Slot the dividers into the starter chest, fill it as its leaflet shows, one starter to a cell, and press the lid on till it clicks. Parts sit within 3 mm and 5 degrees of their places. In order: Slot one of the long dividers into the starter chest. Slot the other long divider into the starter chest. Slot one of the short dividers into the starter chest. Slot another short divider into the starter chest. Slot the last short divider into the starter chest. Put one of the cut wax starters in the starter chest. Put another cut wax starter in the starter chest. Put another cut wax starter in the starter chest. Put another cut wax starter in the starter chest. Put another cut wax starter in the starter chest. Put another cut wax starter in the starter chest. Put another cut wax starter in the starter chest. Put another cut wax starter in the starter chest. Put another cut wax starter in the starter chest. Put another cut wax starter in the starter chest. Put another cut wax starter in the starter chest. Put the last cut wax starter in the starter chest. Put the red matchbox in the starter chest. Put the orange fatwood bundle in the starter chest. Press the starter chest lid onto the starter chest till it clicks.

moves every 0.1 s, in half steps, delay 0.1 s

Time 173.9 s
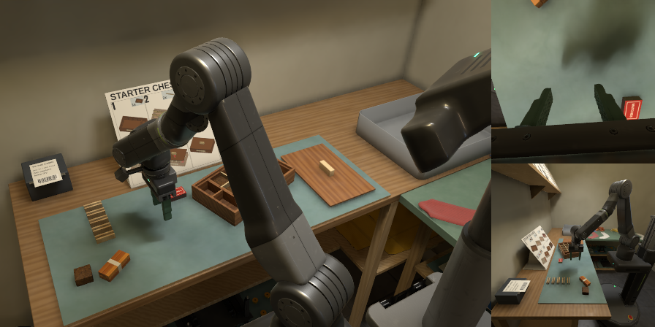C537 R438704464501600501448500585058e480579413

R425506428499510502500
R425506428497510501500
R425506428498508499500
R425506428500508500500
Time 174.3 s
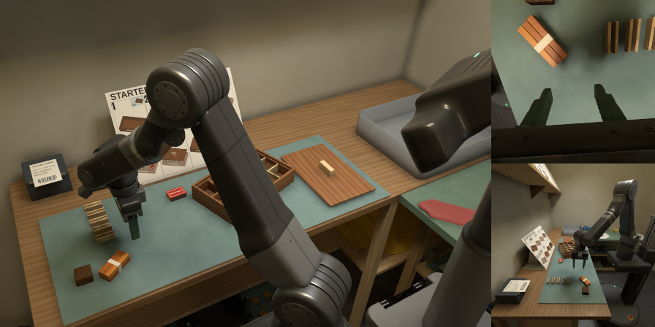C537 R421706448501600500454501589058e471582405

R425506428499508502500
R429506429499506502500
R435506436499504502500
R444504446499504502500
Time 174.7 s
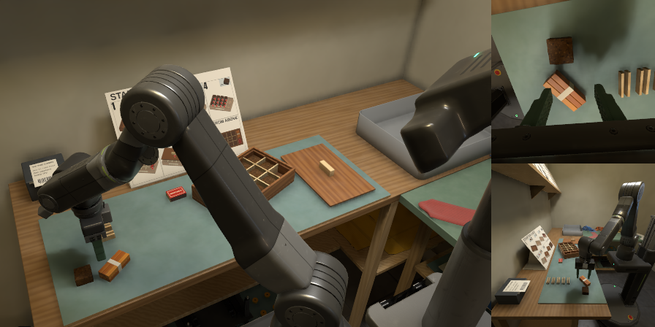C537 R405708433501600500458500591058e463586398

R461502461
R477502476
R492498488
R500498496
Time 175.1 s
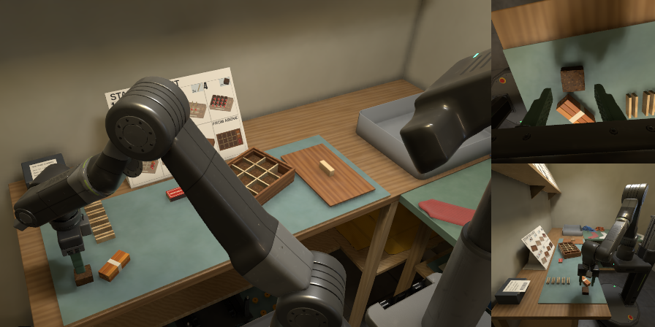C537 R398708427500600500459500591058e460588395

hold
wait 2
R504498501
R506498502
R506498502
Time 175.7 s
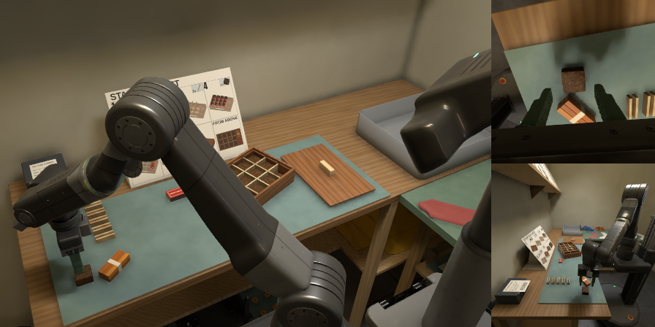C537 R398708427500600500459500591058e460588395

hold
hold
R503510499500502500500
R503524499
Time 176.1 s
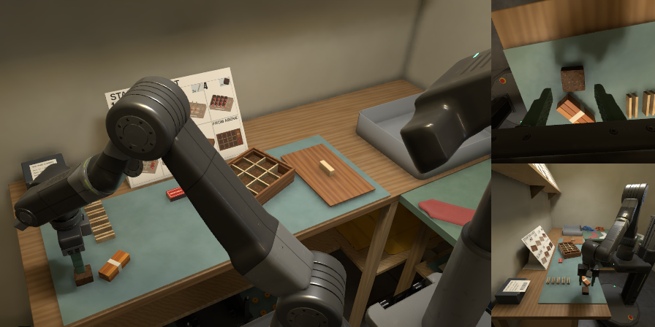C537 R399708427500600500460500591058e460587395

R503538499
R504544500
R502536501
R502522501
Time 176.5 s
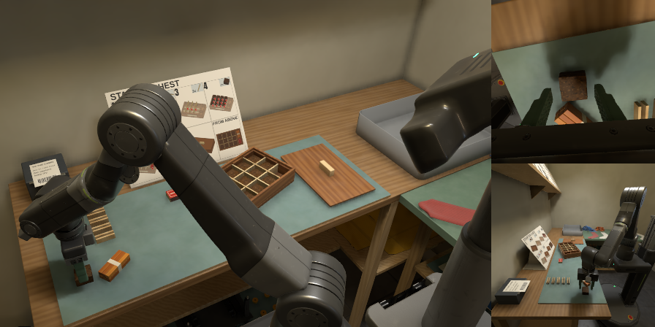C537 R399718427501600500460501592058e455592396

R503508499
R503502499
hold
R503498499500500500474
hold
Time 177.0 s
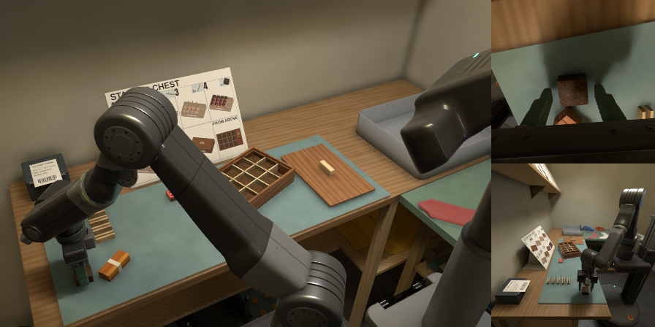C537 R399719427500600500460500592058e454593397

hold
hold
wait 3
R502498501500500500490
hold
